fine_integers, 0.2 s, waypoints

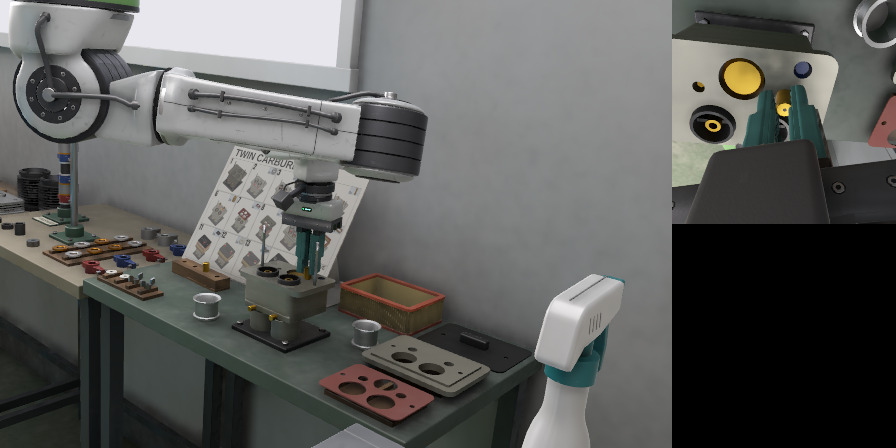R 766 -3 935, 0 0 -100, 30 -95 0, 13. Base. Camera -104 -782 1306, 75 62 -24, 65 -75 8
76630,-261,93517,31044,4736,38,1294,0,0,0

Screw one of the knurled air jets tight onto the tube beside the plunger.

76678,-290,93299,30150,-8768,22,762,-1,-1,1
